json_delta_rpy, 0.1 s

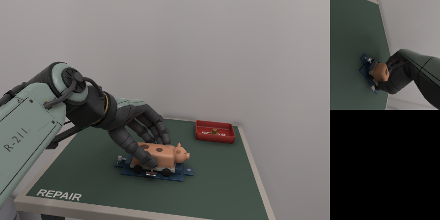R 522 -102 847, 9 -64 -76, 100 9 3, 40, tips 20 27 148, 27 86 150, 6 86 150, -16 79 145. Camera 74 -191 1173, 89 14 -43, 18 -98 6

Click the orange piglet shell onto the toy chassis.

{"arm": {"position": {"x": 0.1, "y": 0.0, "z": -3.7}, "grip": 0.21}}
